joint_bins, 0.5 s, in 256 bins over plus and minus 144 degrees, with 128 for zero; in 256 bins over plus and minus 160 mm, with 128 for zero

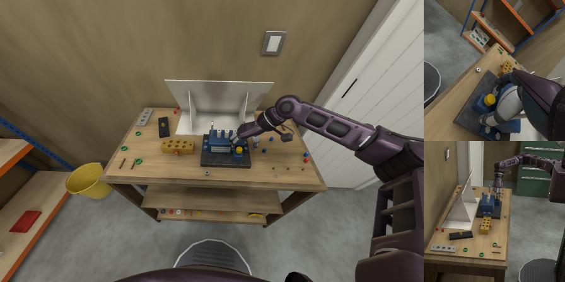R joints 82 46 -84 100 109 -63 -43, 465 -75 127, -1 0 -100, -2 100 0, 61, tips 12 3 104, 20 76 105, 6 76 105, -8 34 55, -18 33 48. Torso joints 659. Base. Head 6 49. Camera 130 7 537, 65 7 -75, 11 -99 0

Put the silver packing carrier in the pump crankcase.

128 143 131 139 128 128 133 197 128 128 128 128 128 128 128 128 128 128 128 128 128 128 129 128 128 128 128 128 128
